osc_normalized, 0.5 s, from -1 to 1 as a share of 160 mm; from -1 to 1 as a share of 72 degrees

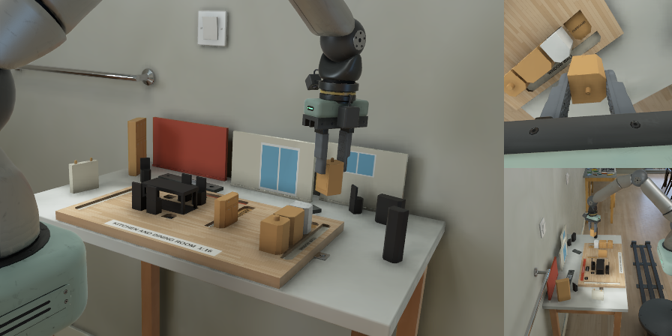R 595 -201 144, 0 0 -100, 85 -53 0, 37. Base. Camera -236 -490 360, 85 46 -25, 49 -87 5

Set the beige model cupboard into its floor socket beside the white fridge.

[0.058, 0.200, 0.013, 0.000, -0.001, -0.646, 0.52, 0.000, 0.000, 0.000]
